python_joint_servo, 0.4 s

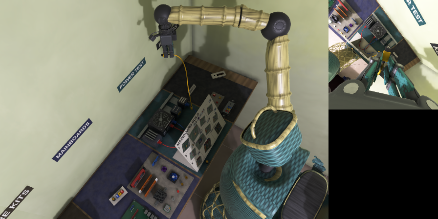R joints 150 30 46 83 -41 -93 -4, 730 -211 641, 0 0 -100, 62 -78 0, 16. Torso joints 731. Base. Camera 88 414 1513, 42 -33 -85, -75 -65 -11
arm.servo_j([2.622, 0.522, 0.801, 1.456, -0.721, -1.627, -0.074])
arm.gripper.move(0.016)
torso.move(0.731)
base.move(0.000, 0.000, 0.000)

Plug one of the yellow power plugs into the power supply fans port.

arm.servo_j([2.626, 0.546, 0.762, 1.617, -0.729, -1.495, 0.099])
arm.gripper.move(0.000)
